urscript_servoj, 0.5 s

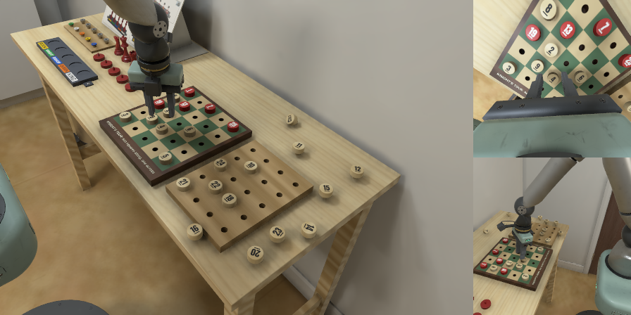R joints -3 26 7 119 1 31 -38, 488 83 71, 6 7 -100, 73 -69 -1, 37. Torso joints 492. Camera 159 -577 588, 48 56 -68, 78 -63 4
servoj([-0.0468, 0.4611, 0.1247, 2.0712, 0.0177, 0.5425, -0.6702])
rq_move(169)
set_torso([0.492])

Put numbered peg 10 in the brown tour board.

servoj([0.0830, 0.5245, 0.0117, 1.9465, 0.0550, 0.6446, -0.6012])
